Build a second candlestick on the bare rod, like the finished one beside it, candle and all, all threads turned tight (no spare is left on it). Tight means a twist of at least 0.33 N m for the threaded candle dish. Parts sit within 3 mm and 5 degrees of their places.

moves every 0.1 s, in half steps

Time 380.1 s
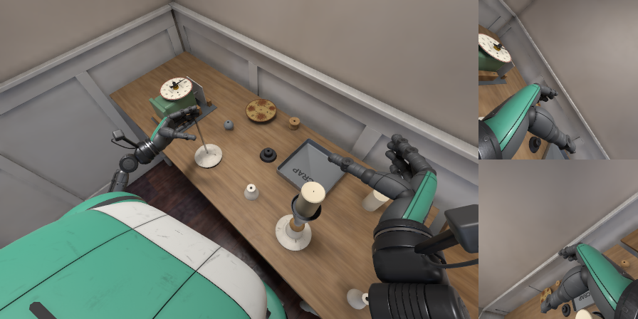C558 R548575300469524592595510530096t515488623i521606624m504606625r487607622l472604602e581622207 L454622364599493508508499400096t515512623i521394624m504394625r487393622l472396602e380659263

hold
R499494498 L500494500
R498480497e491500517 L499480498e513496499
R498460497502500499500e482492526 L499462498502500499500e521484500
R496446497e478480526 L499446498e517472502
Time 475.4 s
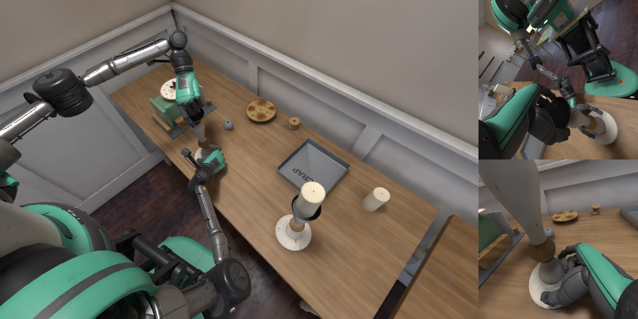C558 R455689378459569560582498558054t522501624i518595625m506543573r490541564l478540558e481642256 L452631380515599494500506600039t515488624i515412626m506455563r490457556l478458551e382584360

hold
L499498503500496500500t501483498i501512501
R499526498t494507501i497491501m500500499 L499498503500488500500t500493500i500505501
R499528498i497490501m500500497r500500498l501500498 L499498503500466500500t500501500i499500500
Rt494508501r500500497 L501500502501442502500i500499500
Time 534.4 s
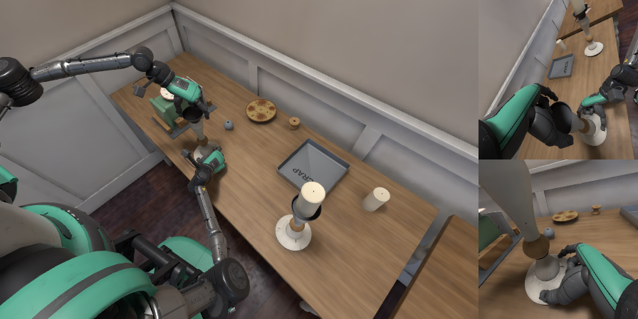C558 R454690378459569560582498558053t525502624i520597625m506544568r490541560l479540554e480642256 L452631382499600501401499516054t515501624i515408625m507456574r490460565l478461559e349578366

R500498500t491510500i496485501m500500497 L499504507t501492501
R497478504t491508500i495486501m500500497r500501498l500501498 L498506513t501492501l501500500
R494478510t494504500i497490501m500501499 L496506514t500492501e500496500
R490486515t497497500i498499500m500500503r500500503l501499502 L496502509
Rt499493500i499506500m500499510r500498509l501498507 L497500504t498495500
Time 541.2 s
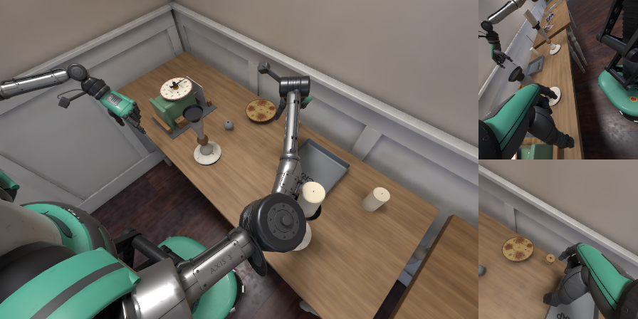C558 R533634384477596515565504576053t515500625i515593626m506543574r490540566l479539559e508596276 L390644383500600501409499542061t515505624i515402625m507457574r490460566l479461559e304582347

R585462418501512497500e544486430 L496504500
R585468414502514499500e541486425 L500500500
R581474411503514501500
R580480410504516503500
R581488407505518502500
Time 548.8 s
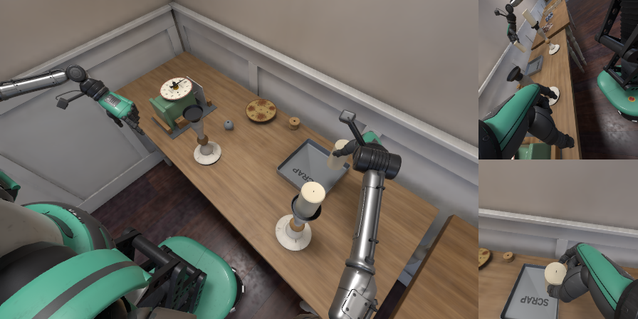C558 R565630342473587542584500554028t514517625i514575625m506545562r490542556l478542551e520595231 L389644383499600500409499542061t515505624i515402625m507457574r490460566l479461559e303583346

R408448560500472500500
R407454559500474500500
R405456560500474500500
R403460561501474502500
R402462559501474502500
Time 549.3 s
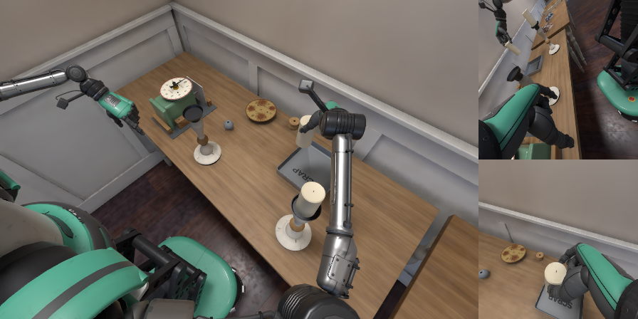C558 R540620357464587534569501572028t514517625i514575625m506545562r490542556l478542551e520595241 L389644383499600501409499542061t515505624i515402625m507457574r490460566l479461559e303583346

R400464558500476500500
R400466558500476500500e493496554
R399468556500474500500e491494558
R398470555500474500500t501521495i504479495r500501499e487496560
R395472554501476502500e484498562
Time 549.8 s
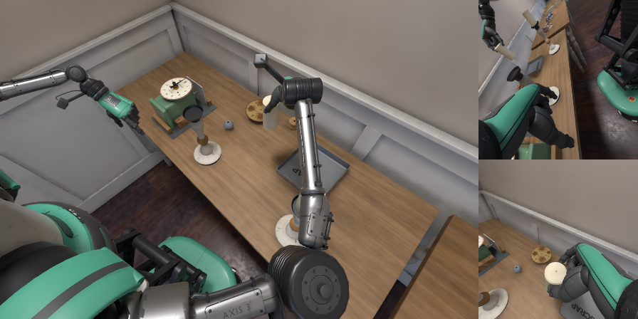C558 R514612371457587525552501586028t514517624i515575625m506545562r490543556l478542551e518594255 L389644383499600501409499542061t515505624i515402625m507457574r490460566l479461559e303583346

R395476554501476502500e480496564
R394476552502476499500
R392476549502474499500
R390478545500474500500
R393482541500476500500
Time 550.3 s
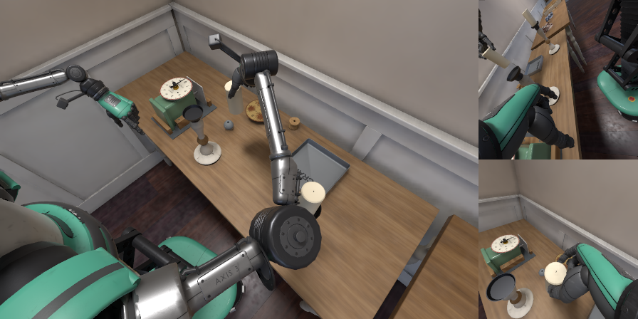C558 R486606384453587515531501595028t513517624i516575625m506545562r490543556l478542551e512593272 L389644383499600501409499542061t515505624i515402625m507457574r490460566l479461559e303583346

R397484537501478502500
R409486530501480502500
R432488522500484500500
R455492514500490500500
R478496505t503521496
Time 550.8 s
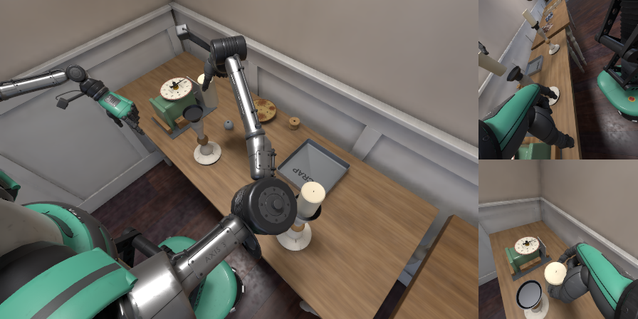C558 R468604390451587508518501598028t513517624i516575625m506545562r490543556l478542551e504592284 L389644383499600500409499542061t515505624i515402625m507457574r490460566l479461559e303583346

Re501492502
hold
hold
R478500489
R457500480
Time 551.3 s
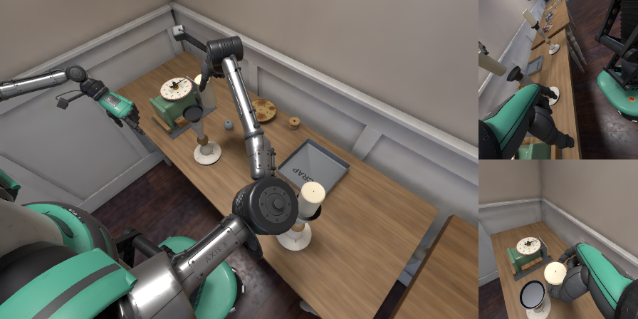C558 R465604389451587508518501598028t514517624i516575625m506545562r490543556l478542551e504592283 L389644383499600500409499542061t515505624i515402625m507457574r490460566l479461559e303583346

R442502473
R442502473500498500500
R448506476t504521496i501479496
R463508482
R481514490
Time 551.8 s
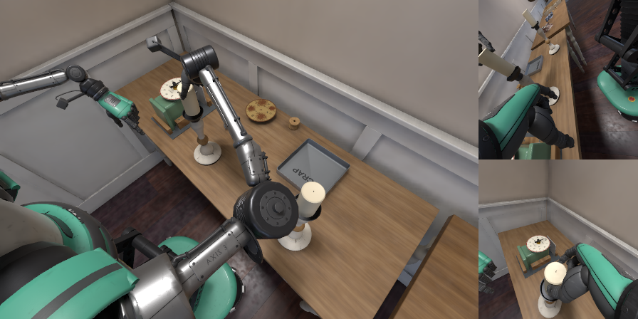C558 R453606384451587508517500598028t516517624i514575626m506545562r490543556l478542551e504594282 L389644383499600500409499542061t515505624i515402625m507457574r490460566l479461559e303583346

R494518497
hold
R500504500
hold
Rt501521496i503479495
hold
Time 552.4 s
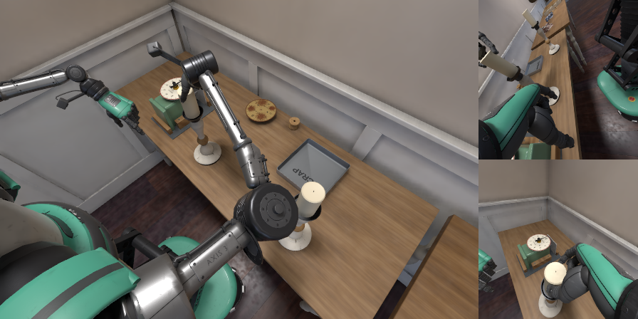C558 R452608384451587508517501598028t516517624i514575626m506545562r490543556l478542551e504595282 L389644383499600500409499542061t515505624i515402625m507457574r490460566l479461559e303583346

R499498503500502500500
R498500505
R498502505
R501504502
R502504499t500522496
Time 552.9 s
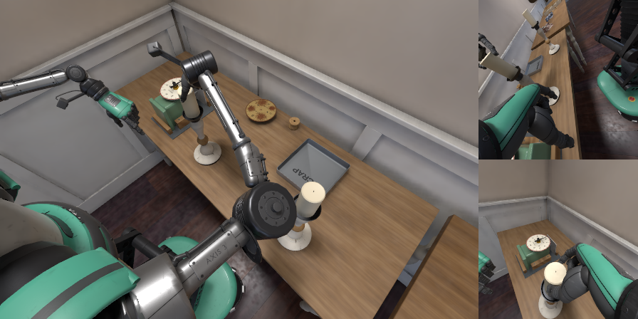C558 R452609385451587508518501598028t516517624i514575626m506545562r490543556l478542551e504596282 L389644383499600500409499542061t515505624i515402625m507457574r490460566l479461559e303583346

R502504499
R499506498
R499506498
R500498500
hold
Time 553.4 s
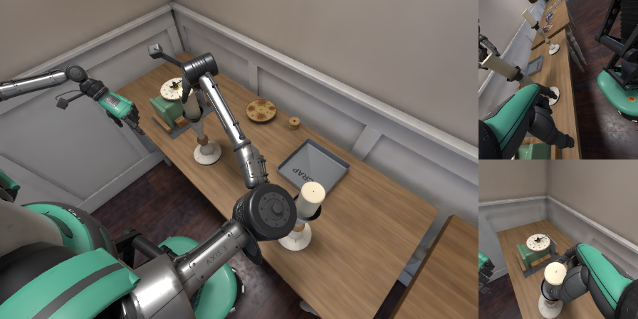C558 R452610385451587509518501598029t514516624i515575625m506545562r490543556l478542551e504596282 L389644383499600501409499542061t515505624i515402625m507457574r490460566l479461559e303583346

hold
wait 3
Rt502520496i503480496
R499500498t500510499i501491499
Rt500499500i499500500
Ri499501500
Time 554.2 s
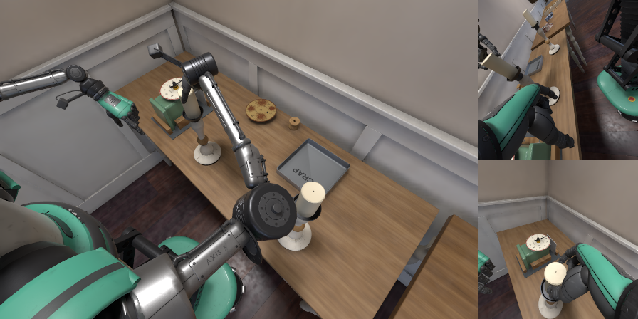C558 R452610385451587509518501598030t514515625i515576626m506545562r490543556l478542551e504596282 L389644383499600500409499542061t515505624i515402625m507457574r490460566l479461559e303583346

Rt500499500i500501500
Rt500499500i500502500
Rt500497500i500503500
Rt500492500i500509500m500499505r500499502l500500502
Rt501488500i501513500m500499506r500498506l500499503
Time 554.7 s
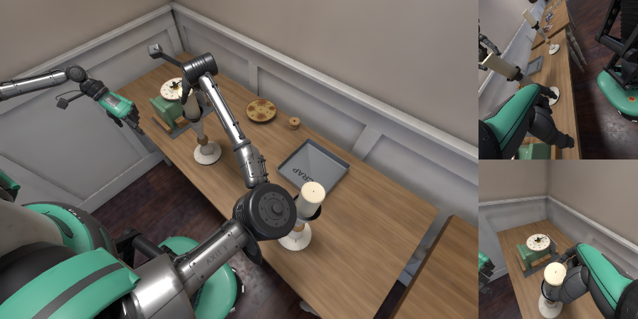C558 R452610385451587509518501598037t514511625i514581626m507545564r490543556l478542552e504596282 L389644383499600500409499542061t515505624i515402625m507457574r490460566l479461559e303583346

R500498500t501489500i501512500m500500506r500499504
Rm500500506r500497504l501498505
Rt500498500m500499505r500498504l500499503
Rm500499504l500500503
Rr500500502l500500502
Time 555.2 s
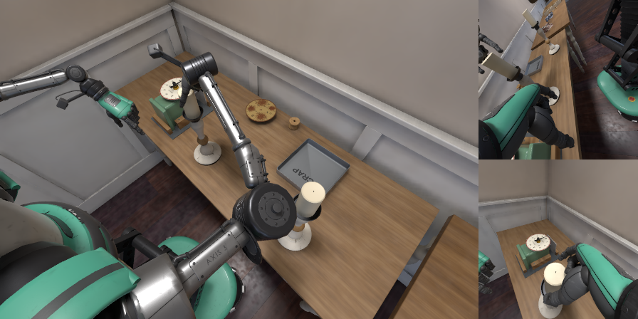C558 R452610385451587509518501598053t515500625i515593626m506543573r490539564l478540558e504596282 L389644383499600500409499542061t515505624i515402625m507457574r490460566l479461559e303583346

Rr500500502
Rr500501502
Rl501500501
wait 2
R508484498
R521462497
R534444495
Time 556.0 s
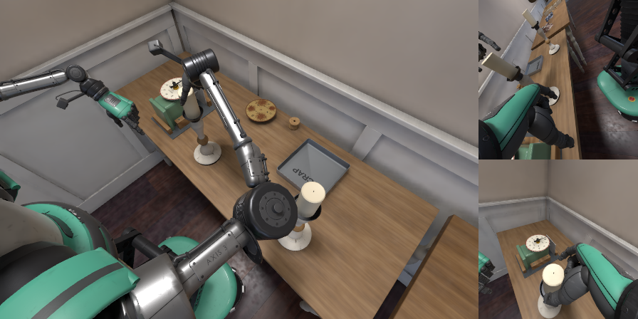C558 R454607384451587509518501598053t515500625i515593626m506543574r490540566l479540559e504595282 L389644383499600500409499542061t515505624i515402625m507457574r490460566l479461559e303583346

R539436492
R543438478500504500500
R551446460499510498500
R556460437499516498500
R562474418498520497500
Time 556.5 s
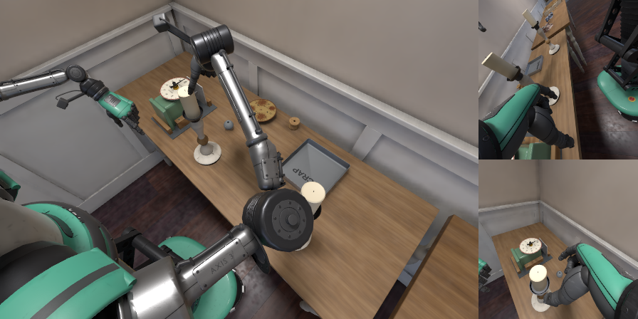C558 R464593379452587511523500597053t515500625i515593626m506543574r490540566l479540559e510589276 L389644383499600500409499542061t515505624i515402625m507457574r490460566l479461559e303583346

R562488406498524497500e548492409
R559498401497526495500
R552504405496526493500
R546506413496524493500
R536504432496518493500
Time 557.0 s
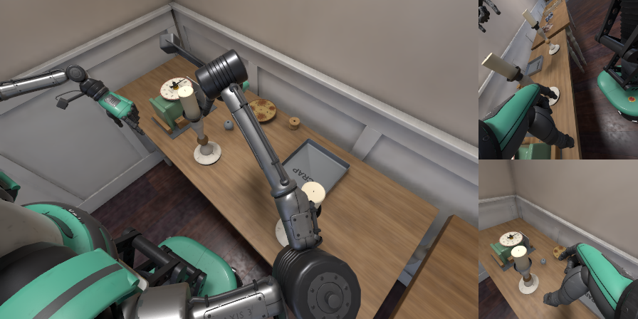C558 R479592355459589520544500590053t515500625i515593626m506543574r490540566l479540559e520588252 L389644382499600500409499542061t515505624i515402625m507457574r490460566l479461559e303583346

R527500450497512495500
R517500472498508497500
hold
hold
hold
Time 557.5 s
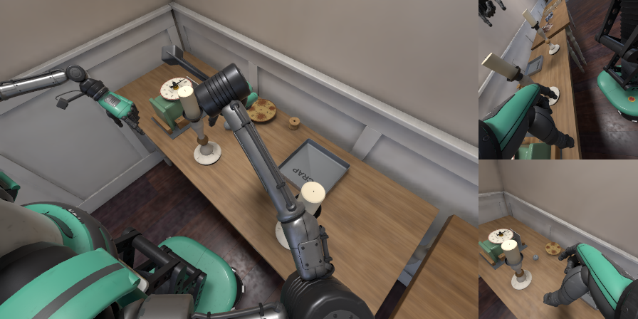C558 R484592346464591522551499586053t515500625i515593626m506543574r490540566l479540559e521587245 L389644383499600500409499542061t515505624i515402625m507457574r490460566l479461559e303583346

R500500500
hold
hold
hold
hold
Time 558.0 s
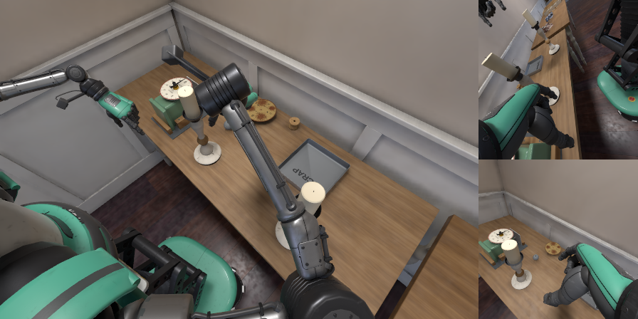C558 R484592346464591522551500586053t515500625i515593626m506543574r490540566l479540559e521587245 L389644383499600501409499542061t515505624i515402625m507457574r490460566l479461559e303583346

hold
hold
hold
hold
hold
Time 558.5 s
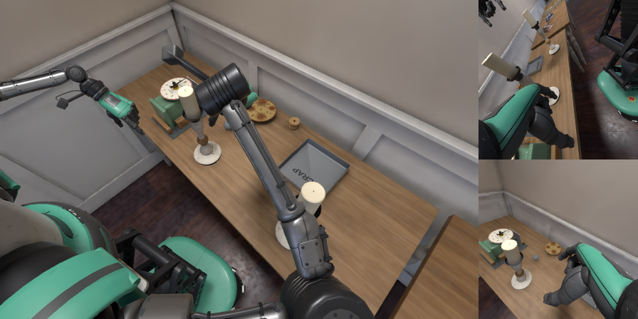C558 R484592347464591522551500586053t515500625i515593626m506543574r490540566l479540559e521587245 L389644383499600500409499542061t515505624i515402625m507457574r490460566l479461559e303583346

done
